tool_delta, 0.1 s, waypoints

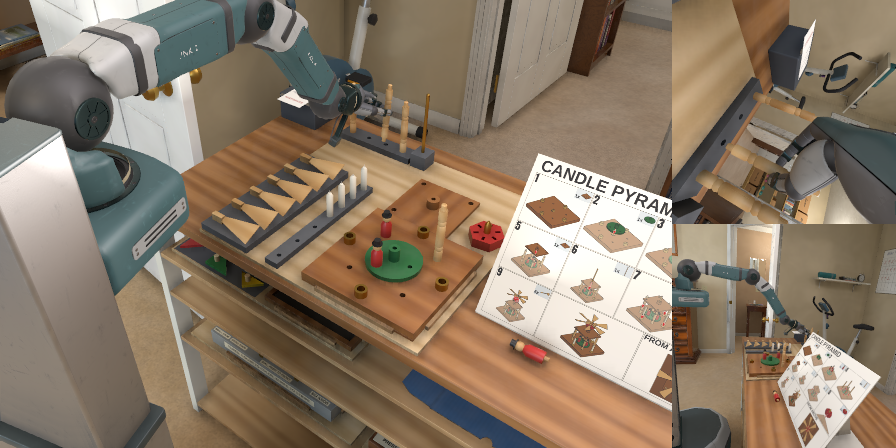R 109 719 1314, 84 46 28, -33 2 95, 5, tips 16 32 124, 16 58 125, 7 45 63. Base. Camera 843, 0 63 78, 100 1 0

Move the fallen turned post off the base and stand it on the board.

R501502502499500500495t500507498i501493498m500500500 B500500500
